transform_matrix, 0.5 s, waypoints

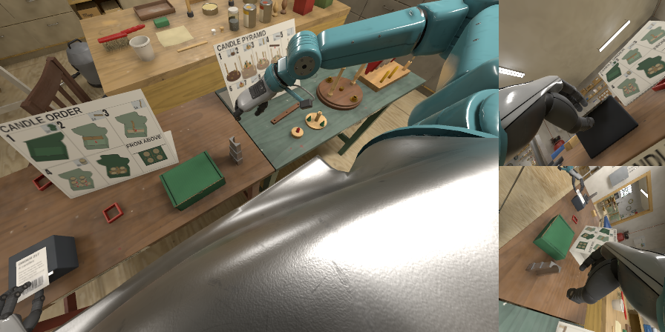R 400 -249 251, 34 -9 -94, 26 97 0, 29, tips 15 17 124, 15 77 125, 6 44 75. L 340 509 79, 86 -3 -50, -50 2 -86, 25, tips 15 -27 125, 21 -67 125, 4 -67 125. Base. Camera 80 -36 649, 38 -26 -89, -56 -83 0
right matrix: -0.905 0.261 0.337 0.400 0.245 0.965 -0.090 -0.249 -0.348 0.001 -0.937 0.251; gripper: 0.029; thumb: 0.015 0.017 0.124; index: 0.015 0.077 0.125; middle: 0.006 0.044 0.075
left matrix: -0.036 -0.503 0.863 0.340 -0.999 0.024 -0.028 0.509 -0.006 -0.864 -0.504 0.079; gripper: 0.025; thumb: 0.015 -0.027 0.125; index: 0.021 -0.067 0.125; middle: 0.004 -0.067 0.125
base: 0.000 0.000 0.000

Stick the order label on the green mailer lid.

right matrix: -0.905 0.262 0.334 0.400 0.245 0.965 -0.092 -0.248 -0.347 -0.002 -0.938 0.251; index: 0.015 0.076 0.125; middle: 0.007 0.044 0.073
left matrix: -0.036 -0.503 0.863 0.340 -0.999 0.023 -0.028 0.509 -0.006 -0.864 -0.504 0.079; gripper: 0.006; thumb: 0.015 -0.038 0.125; index: 0.021 -0.059 0.125; middle: 0.004 -0.057 0.125
